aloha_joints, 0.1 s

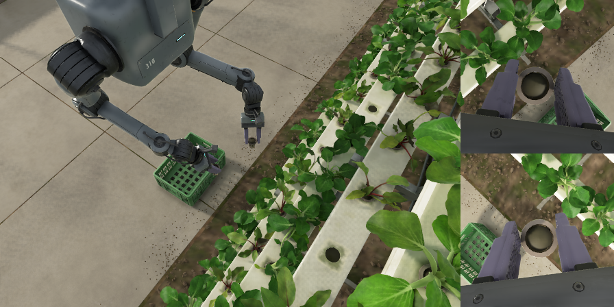R joints -38 -8 -10 110 -19 -50 146, 254 -35 974, 33 42 -85, 78 -62 0, 40. L joints -25 -12 17 106 -52 -60 157, 307 160 968, 28 -37 -89, -79 -62 0, 41. Torso joints 717. Base. Camera 684 -482 2096, -32 40 -86, 81 58 -3
[-0.434, -0.201, 0.299, 1.851, -0.908, -1.042, 2.741, 0.44, -0.665, -0.134, -0.181, 1.922, -0.324, -0.877, 2.554, 0.43, 0.717, 0.000, 0.000, 0.000]

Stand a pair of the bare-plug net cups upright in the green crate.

[-0.435, -0.199, 0.298, 1.852, -0.905, -1.042, 2.739, 0.39, -0.670, -0.129, -0.176, 1.905, -0.331, -0.856, 2.547, 0.39, 0.717, 0.000, 0.000, 0.000]
